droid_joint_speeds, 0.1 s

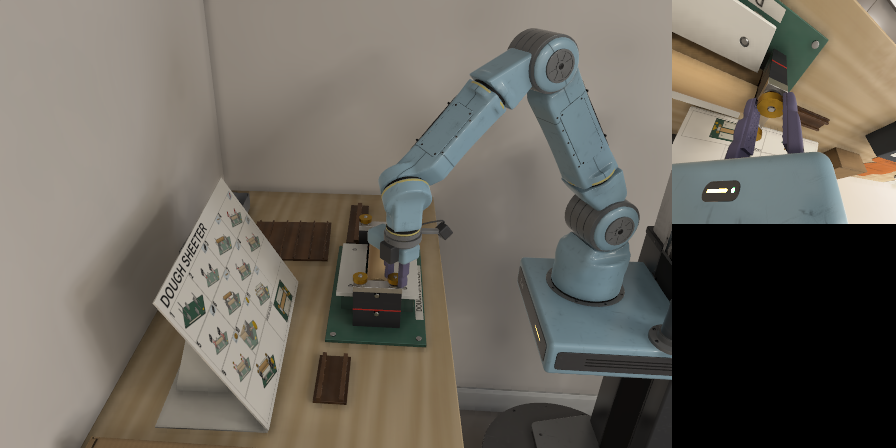R joints -20 26 7 108 -18 54 -28, 484 199 127, -1 0 -100, -67 74 0, 27. Torso joints 517. Base. Camera 521 1126 783, 8 -86 -50, -100 -9 -1

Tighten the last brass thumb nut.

[-0.39, 0.03, -0.52, -0.06, 0.34, 0.01, 1.89, 0.74, 0.000, 0.000, 0.000, 0.00]
